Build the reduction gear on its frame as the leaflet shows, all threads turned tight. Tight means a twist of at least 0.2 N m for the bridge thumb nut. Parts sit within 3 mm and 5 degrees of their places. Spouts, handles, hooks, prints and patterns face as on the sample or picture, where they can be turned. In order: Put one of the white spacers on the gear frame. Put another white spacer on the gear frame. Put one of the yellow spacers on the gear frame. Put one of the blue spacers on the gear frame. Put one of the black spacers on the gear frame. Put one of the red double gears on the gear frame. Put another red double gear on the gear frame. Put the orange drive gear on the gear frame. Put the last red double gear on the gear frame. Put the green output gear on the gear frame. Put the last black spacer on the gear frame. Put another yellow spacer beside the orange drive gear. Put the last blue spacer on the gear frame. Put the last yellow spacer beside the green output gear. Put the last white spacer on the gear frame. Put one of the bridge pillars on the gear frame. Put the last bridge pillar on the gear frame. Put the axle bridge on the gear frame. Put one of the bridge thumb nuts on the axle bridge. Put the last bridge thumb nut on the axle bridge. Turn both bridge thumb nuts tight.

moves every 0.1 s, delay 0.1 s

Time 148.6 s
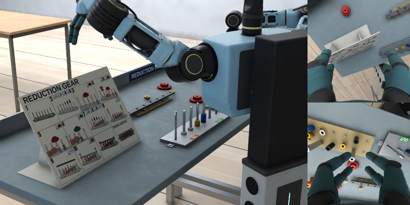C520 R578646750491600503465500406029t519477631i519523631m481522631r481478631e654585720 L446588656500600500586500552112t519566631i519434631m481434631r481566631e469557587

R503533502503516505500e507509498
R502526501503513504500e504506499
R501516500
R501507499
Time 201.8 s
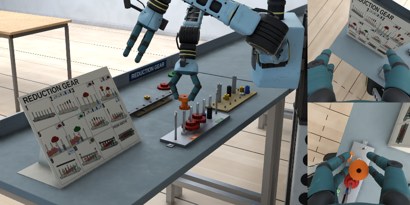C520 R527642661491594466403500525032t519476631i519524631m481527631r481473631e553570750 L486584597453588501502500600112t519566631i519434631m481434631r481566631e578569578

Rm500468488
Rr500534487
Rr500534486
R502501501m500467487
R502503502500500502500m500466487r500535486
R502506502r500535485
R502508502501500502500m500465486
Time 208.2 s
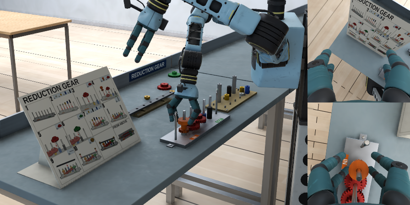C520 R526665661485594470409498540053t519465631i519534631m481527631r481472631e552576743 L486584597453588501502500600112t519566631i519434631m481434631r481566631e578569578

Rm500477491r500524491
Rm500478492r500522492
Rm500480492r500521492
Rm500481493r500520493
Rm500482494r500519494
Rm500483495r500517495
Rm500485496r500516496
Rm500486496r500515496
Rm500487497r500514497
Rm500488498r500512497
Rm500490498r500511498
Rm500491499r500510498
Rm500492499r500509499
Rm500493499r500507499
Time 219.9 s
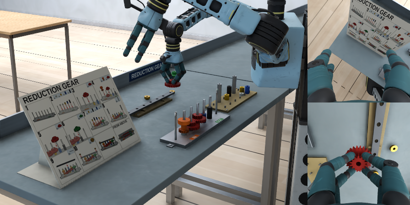C520 R521655753500600501416499555012t519485629i519514629m481514629r481485629e573581805 L486584597453588501502500600112t519566631i519434631m481434631r481566631e578569578

R523487442e479486472
R525487442e479486469
R527487442
R528487443499499500500
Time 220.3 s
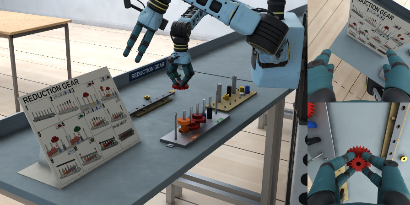C520 R529651732500600501416499554012t519485629i519514629m481514629r481485629e566576795 L486584597453588501502500600112t519566631i519434631m481434631r481566631e578569578

R530487444
R531487445
R532491447e485490459
R531496451e487492459
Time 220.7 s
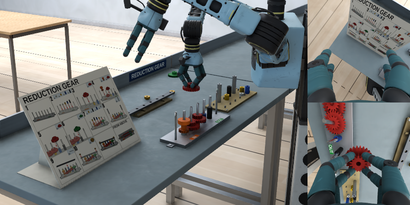C520 R539646712500600501416499554012t519485629i519514629m481514629r481485629e559572782 L486584597453588501502500600112t519566631i519434631m481434631r481566631e578569578

R525505462e489497466
R518512475
R509512488
R504507496499499500500
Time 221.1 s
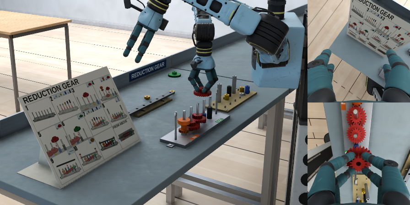C520 R548647697500600501416499554012t519485629i519514629m481514629r481485629e555570770 L486584597453588501502500600112t519566631i519434631m481434631r481566631e578569578

hold
hold
hold
R501499501500499500500
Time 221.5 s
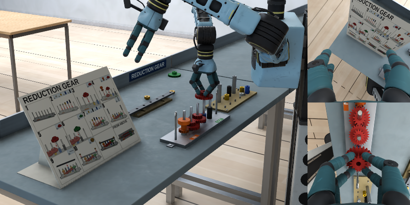C520 R549649696500600500415500553012t519485629i519514629m481514629r481485629e555571768 L486584597453588501502500600112t519566631i519434631m481434631r481566631e578569578

R501500501500497499500
R502500501499494499500
R502501502499492499500
R502501502499493500500
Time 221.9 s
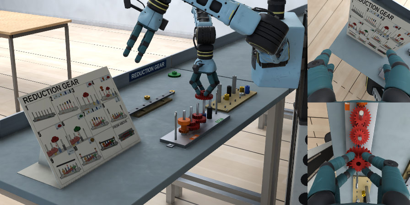C520 R549649696501600500413501550012t519485629i519514629m481514629r481485629e554571769 L486584597453588501502500600112t519566631i519434631m481434631r481566631e578569578

R501501502500495500500t499510497i501483493m501482493r501520491
R501503501
R501507500
R502511500
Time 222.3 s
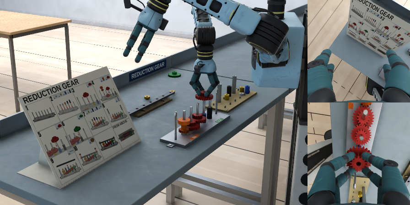C520 R549650696501600500410501544012t519485629i519514629m481514630r481485630e554572769 L486584597453588501502500600112t519566631i519434631m481434631r481566631e578569578

R502514501
R502519501
R501524501t499510496i501482492m501481491r501519491
R501523501
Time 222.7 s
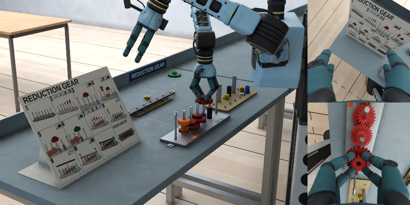C520 R549655696501600500410501544012t519485630i519514629m481514630r481485629e553574768 L486584597453588501502500600112t519566631i519434631m481434631r481566631e578569578

R501518501
R501510501
R502504501e500499497
hold
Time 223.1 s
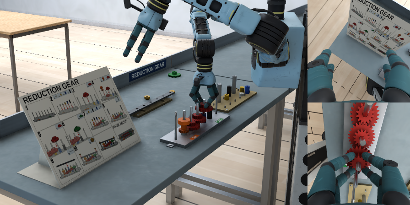C520 R549662696501600500410501544012t519485630i519514629m481514630r481485629e552578767 L486584597453588501502500600112t519566631i519434631m481434631r481566631e578569578

hold
hold
hold
hold
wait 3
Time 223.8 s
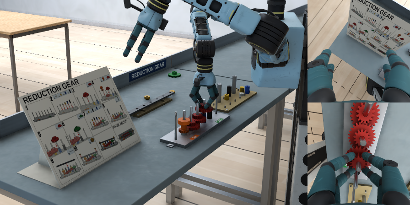C520 R549662696501600500410501544012t519485630i519514629m481514630r481485629e552577767 L486584597453588501502500600112t519566631i519434631m481434631r481566631e578569578

R502500501500499500500
R502502501
R502505502
R501506501
R501507501
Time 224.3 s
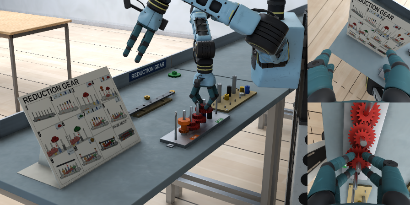C520 R549663696501600500410501543012t519485630i519514629m481514630r481485629e552577767 L486585597453588501502500600112t519566631i519434631m481434631r481566631e578569578

R501507501
R502506501
R502504501
hold
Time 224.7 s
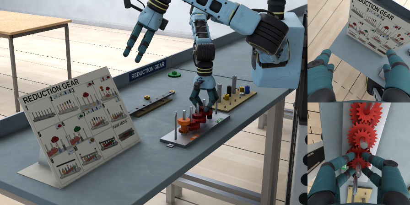C520 R549666696501600500410501543012t519485630i519514629m481514630r481485629e551579766 L486584597453588501502500600112t519566631i519434631m481434631r481566631e578569578

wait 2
Rt500506498i500490496m500489496r500511496
R501499501t500501500i500499500m500499500r500501500
Rt500498500i500502500m500502500r500498500
Rt500496500i500504500m500504500r500496500
Rt499492500i500508500m500509500r500492500
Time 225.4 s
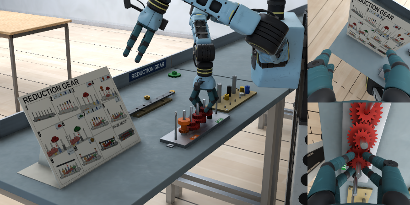C520 R549666696501600500410501543014t519485630i519515630m481515630r481484630e551579766 L486584597453588501502500600112t519566631i519434631m481434631r481566631e579569578

R501497501t499490501i500510501m500511501r500490501
R501487502t499490501i500512501m500512501r500489501
R501476502500499500500t500496501i500507501m500506500r500495501
R500464504501497500500i500502501m500501500r500499501
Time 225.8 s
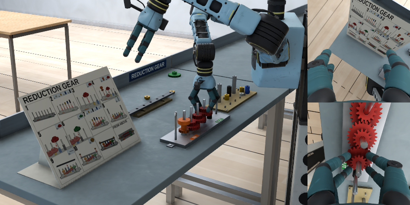C520 R549665696501600500410501543033t518475630i519524630m481525631r481475631e552578766 L486584597453588501502500600112t519566631i519434631m481434631r481566631e578569578

R498458508502496500500t500501500
R496461515502495499500t500501500r500501500
R493468523502495499500
R489478535502494499500e513492529
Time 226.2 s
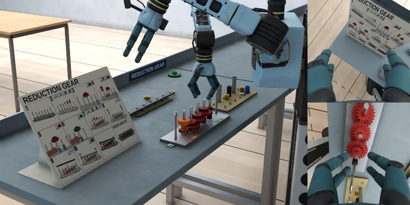C520 R548651699501600501408500539036t519474631i519526631m481526631r481474631e554573771 L486584597453588501502500600112t519566631i519434631m481434631r481566631e578569578

R485485546503493499500e516495536
R483492555503493499500e519500540
R483497560503492499500e522503542
R483499562504492499500
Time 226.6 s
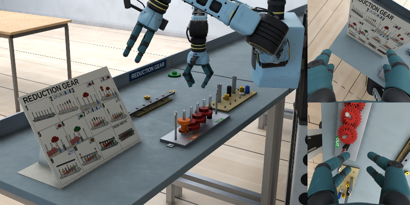C520 R543645713502600504405501532035t519474631i519526631m481526631r481474631e560571783 L486584597453588501502500600112t519566631i519434631m481434631r481566631e578569578

R484500563504492499500
R484500563504492499500
R485500563504492500500
R486501564504492500500
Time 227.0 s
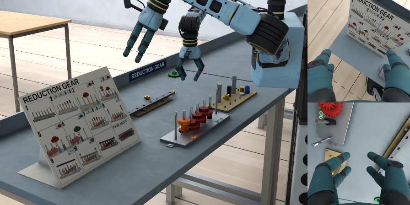C520 R537645735503600507402501522035t519474631i519526631m481526631r481474631e569574798 L486584597453588501502500600112t519566631i519434631m481434631r481566631e578569578

R487501564504492500500e528507526
R488501564504492500500
R488500564504492500500
R489500564504492500500
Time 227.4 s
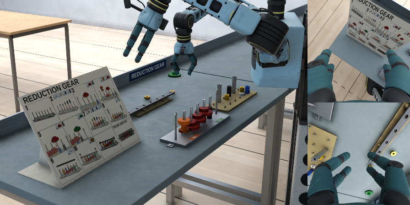C520 R531645758502599511401501512035t519474631i519526631m481526631r481474631e580577809 L486584597453588501502500600112t519566631i519434631m481434631r481566631e579569578

R490500565505492500500
R491500565505492500500
R493500565505492500500e523508512
R494501565504492501500e522507510
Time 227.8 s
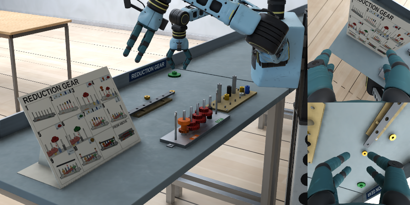C520 R527645780501599515400500502035t519474631i519526631m481526631r481474631e589581815 L486584597453588501502500600112t519566631i519434631m481434631r481566631e579569578

R494501564504492501500
R495500564504492501500
R496500565504492501500
R497500565504492501500
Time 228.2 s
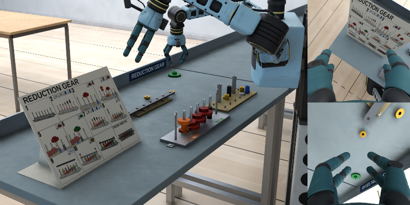C520 R525645803499598519400500492035t519474631i519526631m481526631r481474631e597584819 L486584597453588501502500600112t519566631i519434631m481434631r481566631e578569578

R497500565505492501500
R498500563505492501500
R500500562505492501500e504501501
R501500561504492501500
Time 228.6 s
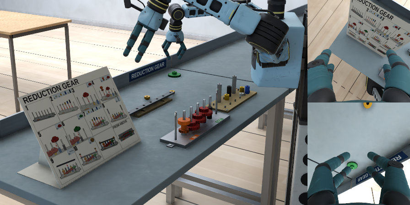C520 R523645826496597522402500482035t519474631i519526631m481526631r481474631e602587821 L486584598453588501502500600112t519566631i519434631m481434631r481566631e578569578

R502499563504492501500
R502499564504492501500
R503500563504492501500
R503503555504493502500
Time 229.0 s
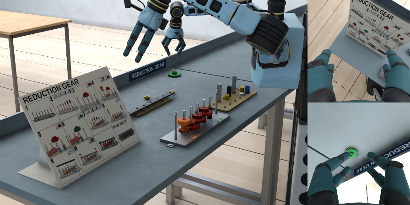C520 R523645848493597525404500473035t519474631i519526631m481526631r481474631e603588821 L486584598453588501502500600112t519566631i519434631m481434631r481566631e578569578

R504507546504494502500
R503514537504495501500
R503522531504495501500
R502532523503495501500
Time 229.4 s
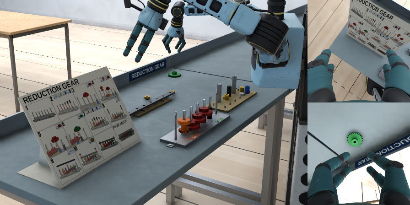C520 R524648865489596527406499465035t519474631i519526631m481526631r481474631e601590820 L486584598453588501502500600112t519566631i519434631m481434631r481566631e578569578

R502539518503495501500
R501540511503495502500
R501535505503495501500
R500522501
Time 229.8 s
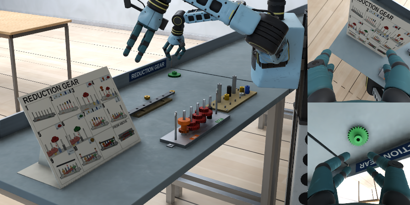C520 R524660872487595529409500459035t519474631i519526631m481526631r481474631e598593820 L486584598453588501502500600112t519566631i519434631m481434631r481566631e578569578

R501510499
hold
R501500499
hold
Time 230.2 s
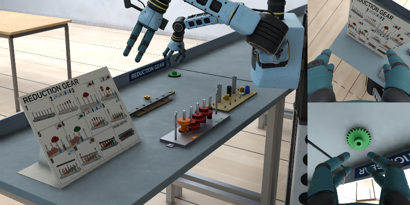C520 R524666873485594530410500457035t519474631i519526631m481526631r481474631e598595820 L486584598453588501502500600112t519566631i519434631m481434631r481566631e578569578

R501501500
R501508499
R501515499500500501500
R501520498
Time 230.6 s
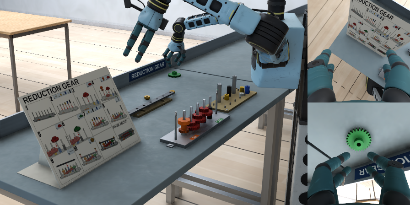C520 R524668873485594530410500457035t519474631i519526631m481526631r481474631e597595820 L486584598453588501502500600112t519566631i519434631m481434631r481566631e578569578

R501521499
R501518499
R501514499
R501508499
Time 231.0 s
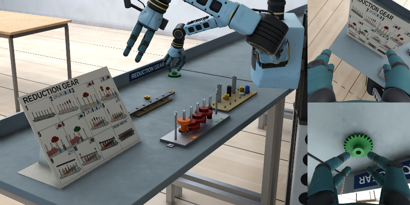C520 R524675873485594530410499457035t519474631i519526631m481526631r481474631e596598820 L486584598453588501502500600112t519566631i519434631m481434631r481566631e578569578

hold
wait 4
R501499499
R501499498
hold
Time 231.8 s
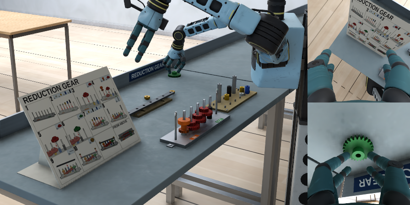C520 R524677872485594530410499457035t519474631i519526631m481526631r481474631e595599819 L486584598453588501502500600112t519566631i519434631m481434631r481566631e578569578

hold
hold
R501500500t500505500i500494500m500495500r500506500
R501501500t500502500i500497500m500498500r500502500
Rt500506499i500490498m500491498r500510498
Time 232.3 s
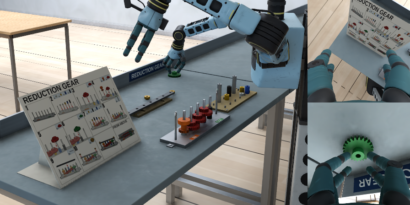C520 R524677872485594530410499457031t519477631i519524631m481524631r481477631e595599819 L486584598453588501502500600112t519566631i519434631m481434631r481566631e578569578

Rt500504500i500495500m500496500r500505500
Rt500504500i500495500m500496500
R502499499t500499501i500501501m500497501r500503501
Rr500503500
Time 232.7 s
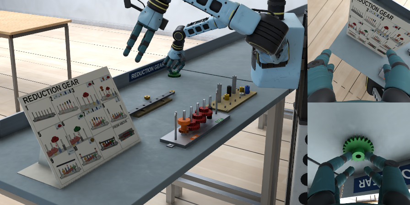C520 R524677872485594530410499457022t519480631i519519631m481519630r481482631e595599819 L486584598453588501502500600112t519566631i519434631m481434631r481566631e578569578

Rm500496501r500503500
Rt500506498i500491497m500494498r500507497
R501498499t500512496i500482493m500486494r500515494
R501489499t500517494i500476489m500480490r500521490
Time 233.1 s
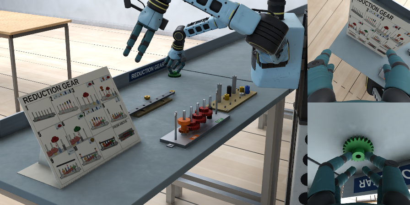C520 R524677872485594530410499457021t519481631i519518631m481514630r481487630e595599819 L486584598453588501502500600112t519566631i519434631m481434631r481566631e578569578

R500478496i500477490m500484492r500516492
R497472486501502500500m500489495r500511495
R495472474500503500500
R492477459500504500500e508489502
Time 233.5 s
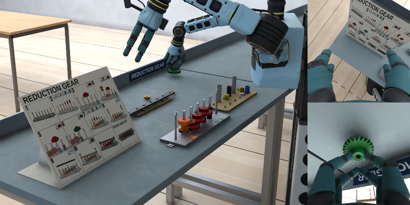C520 R524670870485594531409500458018t519482630i519517630m481507627r481495627e598597820 L486584598453588501502500600112t519566631i519434631m481434631r481566631e578569578

R490482448500504500500e505489501
R489486440500504500500
R490489437500504500500
R492490437499505500500
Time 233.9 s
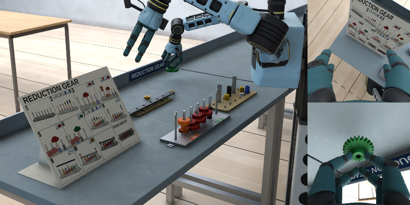C520 R520664851486594532407499462018t519482630i519517630m481507627r481495627e601593821 L486584598453588501502500600112t519566631i519434631m481434631r481566631e578569578

R494490436499505500500
R496490436499505500500
R498490436499504500500e485490495
R500490436499504499500
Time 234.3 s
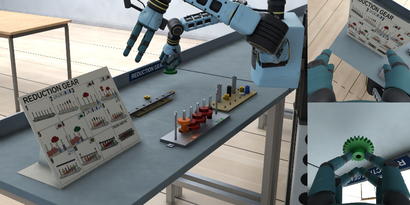C520 R518660829488594533405499468018t519482630i519517630m481507627r481495627e599592820 L486584598453588501502500600112t519566631i519434631m481434631r481566631e578569578

R502490437499504499500
R504491442499504499500
R505492447500504500500
R506492447500504500500
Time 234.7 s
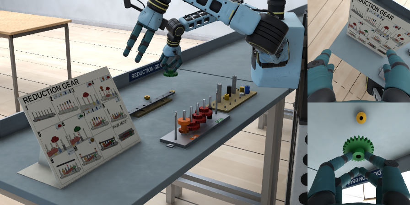C520 R518657808490594533404499472018t519482630i519517630m481507627r481495627e594588818 L486584597453588501502500600112t519566631i519434631m481434631r481566631e578569578

R508492445499504500500
R509492447499504499500e476490487
R510492450499504499500
R511492452
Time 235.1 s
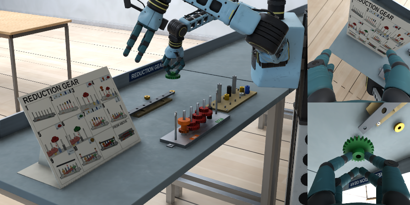C520 R521654789491594534403499477018t519482630i519517630m481507627r481495627e587586815 L486584597453588501502500600112t519566631i519434631m481434631r481566631e578569578

R512492451499503500500
R515492448499504500500
R518491444499505500500e473489478
R521490441499505500500
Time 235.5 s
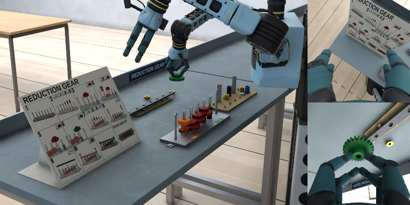C520 R525651771493594534402499481018t519482630i519517630m481507627r481495627e579583810 L486584597453588501502500600112t519566631i519434631m481434631r481566631e578569578

R523490441500504500500
R525490441500504500500
R526491443499504500500
R526491446499504499500e475490466
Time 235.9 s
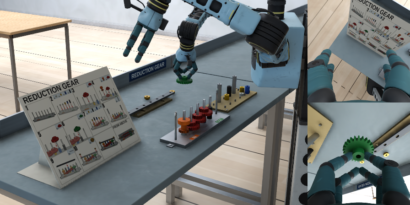C520 R533648750494593535401499486018t519482630i519517630m481507627r481495627e569579800 L486584597453588501502500600112t519566631i519434631m481434631r481566631e578569578

R526492450499504499500
R525492456499504500500
R525493459499504500500
R527493457499504500500
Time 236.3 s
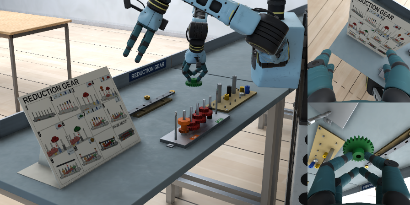C520 R542645732496594535400499491018t519482630i519517630m481507627r481495627e560576788 L486585597453588501502500600112t519566631i519434631m481434631r481566631e578569578

R530494454499504499500
R531498455499504499500
R528503461499504499500
R521511472499503500500
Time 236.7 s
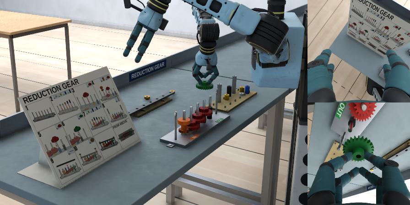C520 R552643717498594535400499496018t519482630i519517630m481507627r481495627e554575774 L486584597453588501502500600112t519566631i519434631m481434631r481566631e578569578

R514516482499502500500
R508514492
R504507497499501500500
hold
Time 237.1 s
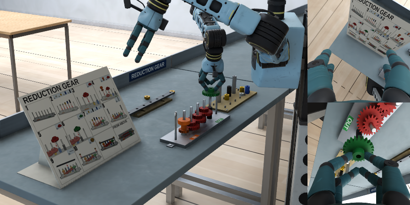C520 R556648710499594535400499498018t519482630i519517630m481507627r481495627e552577765 L486584597453588501502500600112t519566631i519434631m481434631r481566631e578569578

hold
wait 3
R501500502
hold
hold
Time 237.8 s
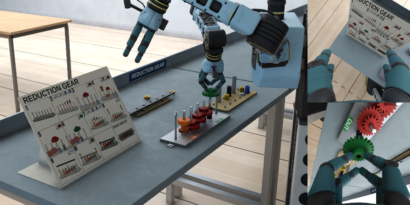C520 R556648710499594534400499499018t519482630i519517630m481507627r481495627e552577765 L486584597453588501502500600112t519566631i519434631m481434631r481566631e578569578

hold
R500501502500501500500
R500502502499502500500
R500505502e500500500
R500509501
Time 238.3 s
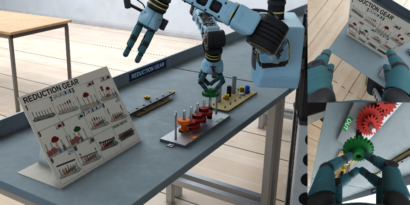C520 R556649711499594534400499500018t519482630i519517630m481507627r481495627e552578766 L486584597453588501502500600112t519566631i519434631m481434631r481566631e578569578

R501515501
R501519500
R501519501
R501516501
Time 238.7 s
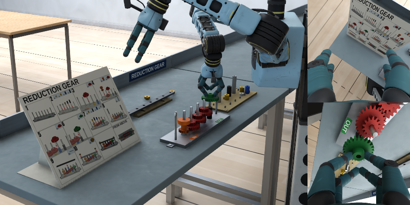C520 R556654710500594534400499501018t519482630i519517630m481507627r481495627e551579765 L486584597453588501502500600112t519566631i519434631m481434631r481566631e578569578

hold
R502504501
hold
hold
